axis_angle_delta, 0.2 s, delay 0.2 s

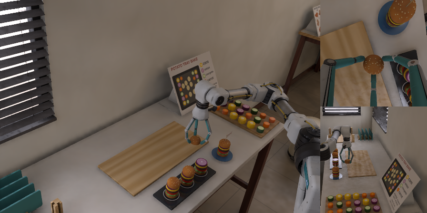R 518 -362 93, 1 -1 -100, -25 97 -1, 53, tips 0 -34 199, 28 16 199, -29 17 199. Base. Camera 425 960 1113, 18 -82 -54, -96 -27 9

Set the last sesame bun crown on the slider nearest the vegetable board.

position: -4.6 9.8 1.6; rotation: 0.68 0.74 0.02 0.5; gripper: 3.9; thumb: 0.0 0.2 0.0; index: -0.4 -0.2 -0.1; middle: 0.4 -0.2 -0.1
base: 0.0 0.0 0.0
